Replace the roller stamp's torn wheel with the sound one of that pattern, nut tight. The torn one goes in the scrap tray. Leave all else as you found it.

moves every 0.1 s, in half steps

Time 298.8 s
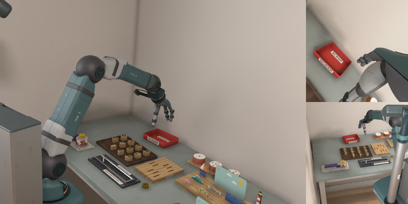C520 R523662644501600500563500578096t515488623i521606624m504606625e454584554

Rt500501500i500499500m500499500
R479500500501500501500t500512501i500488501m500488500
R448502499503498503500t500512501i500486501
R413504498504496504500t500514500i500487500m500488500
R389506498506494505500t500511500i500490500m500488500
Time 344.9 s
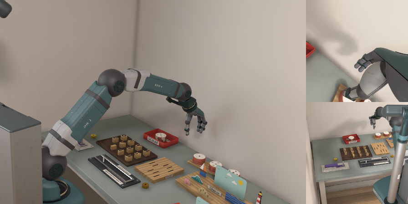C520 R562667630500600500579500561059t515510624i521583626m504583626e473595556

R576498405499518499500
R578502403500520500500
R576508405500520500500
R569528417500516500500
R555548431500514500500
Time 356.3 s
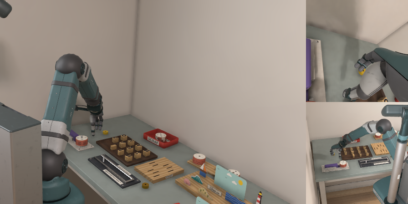C520 R444690668500600500515500599061t515509624i521584625m504585626e434587568

R501500501t500502500i500499500m500499500
R511502515500502500500t500505500i500495500m500495500
R522506530t500505500
R529512539500504500500t500505500i500495500m500495500
R534514546500504500500t500504500i500495500m500494500
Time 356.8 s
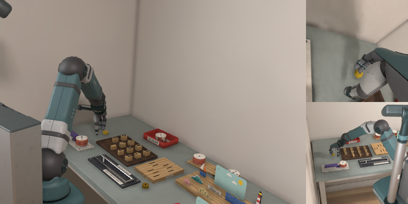C520 R449692675500600500517500599050t515514624i521579625m504579626e435590572

R534516546500504500500t500504500i500495500m500494500
R529518542500504500500t500504500i500495500m500494500
R520520526t500504500i500495500m500494500
R508520509t500504500i500494500m500494500
R503514500t500504500i500495500m500494500
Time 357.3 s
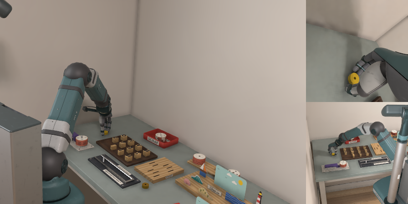C520 R454697682500600499519501598035t515520624i521570626m504569626e438597580

Rt500504500i500494500m500494500
Rt500504500i500494500m500494500
Rt500505500i500494500m500494500
Rt500505500i500494500m500494500
Rt500505500i500494500m500494500
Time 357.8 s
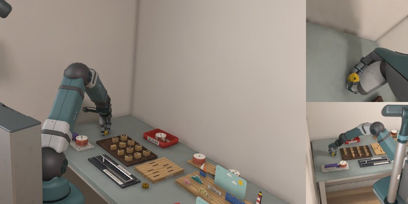C520 R454697682500600500519500598022t516525625i521562626m504561626e438598580

Rt499501500i500498500m500498499
R500500500t500507498i500497498m500497498
Rt500513497i500494498m500496498
Rt501516496i500492497m500495498
R500496500
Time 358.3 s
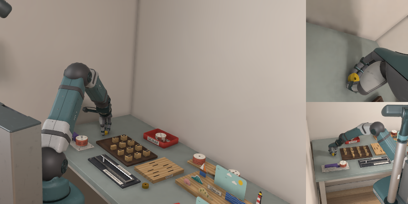C520 R454697682500600499519501598020t516526624i521560625m504561626e438598580

R500480500t501515496i499491497m501493497
R500458500t501513497i499493498
R497430495t500511498i499494499m501494498
R491414484
R475432453500498500500i500494498
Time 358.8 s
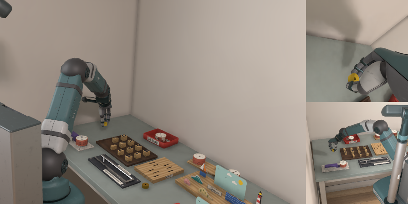C520 R453682680500600500519500598020t516526625i521560626m504561626e437592574

R460464422500494500500
R449488404500492500500
R444498400500492500500t501514497i499493498
R444504400499492501500t501515496
R448504405499492501500i499492497m500493497
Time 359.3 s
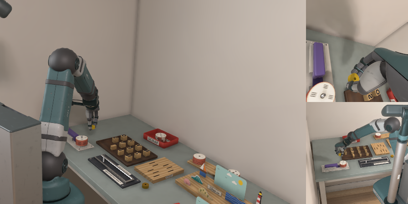C520 R440680655500600501512499599019t516526625i521560626m504561626e431580554

R457502419499492501500t501515496
R467502438497494500500
R480502469
R491502489
hold
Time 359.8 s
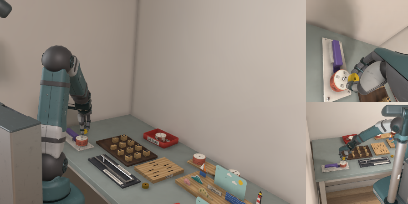C520 R434680644500600500509500600019t516526625i521560625m504560626e429576544

hold
R490506502500498500500
R482512505500496500500
R483516504500496500500
R489516504
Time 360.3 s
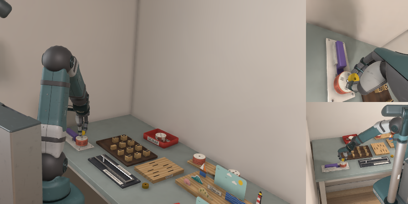C520 R431683645500600500506500600019t516526625i521560625m504560626e428576546

R496514502
R499512501
R500512500
R500510500
R500506500
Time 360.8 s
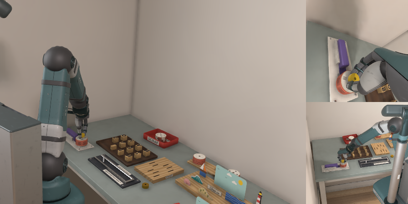C520 R431686645500600500506500600019t516526625i521560625m504560626e428577548

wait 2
Rt500508498i500496499m500497499
Rt500499500i500499500m500499500
Rt500498500i500502500m500502500
Rt500496500i500504500m500504500
Rt500491499i500512499m500514499
Rt500483499i500523499m500522498
R500500500t500488500i500518500m500518499
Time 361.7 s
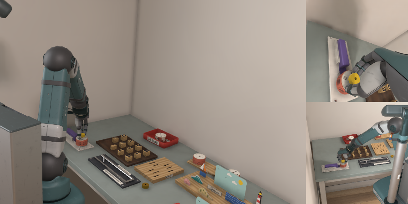C520 R431686645500600500506500600036t515519624i521569625m504570626e428577548

Rt500494500m500509500
hold
hold
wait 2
R500486500497492495500
R499460501492476485500
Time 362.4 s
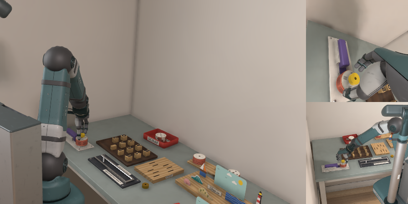C520 R431685645501600499504501600059t515510624i521584625m504584625e428577548

R499454504484456473500
R500470506476432460500
R500488506470414455500
R502494504469408457500
R503492503471406461500
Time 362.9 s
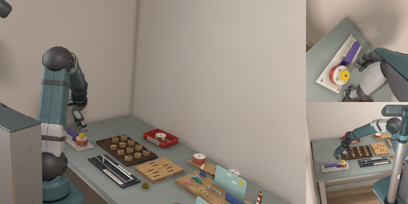C520 R432678646539592492450529582059t515510624i521584625m504584625e427578551

R503492500471404464500
R504492498471402469500
R507492498470400473500
R511492499470400479500
R513490501471398485500
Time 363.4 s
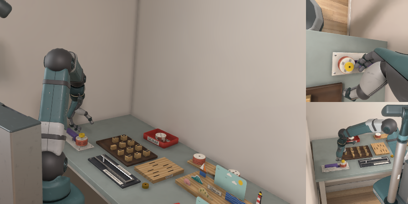C520 R435675647560578517420560506059t515510624i521584625m504584625e427581558

R511498499472406489500
R511510499477424496500
R508522499486450498500
R504528501493476499500
R501524496497520500500
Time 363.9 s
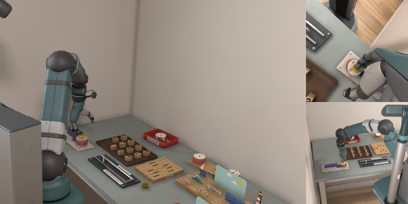C520 R436678647548580536436560452058t515510624i521581625m504582625e427584563

R504516490500574500500
R505514488500610500500
R505512486500622500500i501507500m500505501
R502512486500624500500i501508501m500506502
R498512485500624500500i501509501
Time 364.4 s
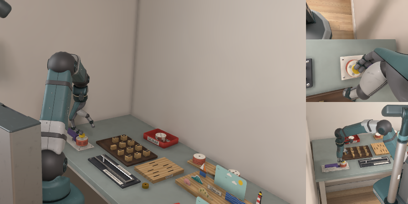C520 R436678642558580486422560519055t515510624i520579625m504580624e428585566

R495512485500624500500i502510500m501506502
R491512486499622501500m501507502
R489512488497622500500i502511500
R487514491497624500500i501511500m500507502
R484514494497624500500i501511500m500507502
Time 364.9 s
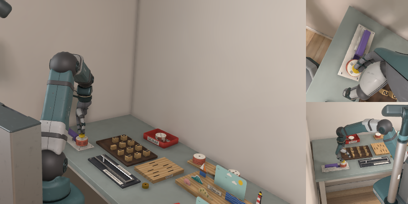C520 R432678639514581443482559579057t515510624i521580625m504582625e429585565

R484514497496624502500i501512500
R483514501496624502500m501508502
R483516504496624502500i501512500
R485516508496622502500m501507502
R488516511496622502500
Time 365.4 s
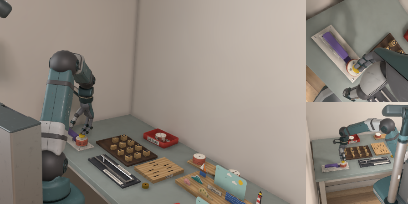C520 R427678641454581463562559552059t515510624i521582625m504584625e430583562

R491518513496622502500i502512500
R492518515496622502500
R495518514496622502500i501512500
R500518516497624500500
R502520513497624500500
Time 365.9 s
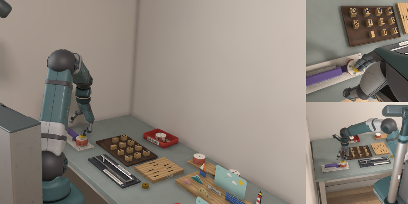C520 R427678647445580524573560469060t515510624i522583626m505585626e429582559

R505520512497624500500
R501508514500596500500i500512499
R494488519500548500500m499505501
R485480516500488500500m499503501
R480486501501430501500i499504499m499498499
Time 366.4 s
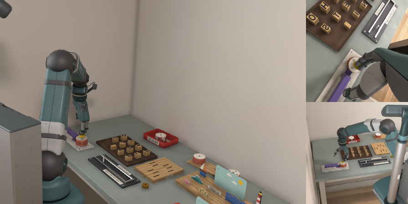C520 R427676651467580549544559433067t515510624i522594625m504589627e427583561

R481494486501394501500i499493500m500495499
R485500478501382501500i499490500
R490500478501380501500m500497499
R494500476501380501500i500496500
R500500473500380500500
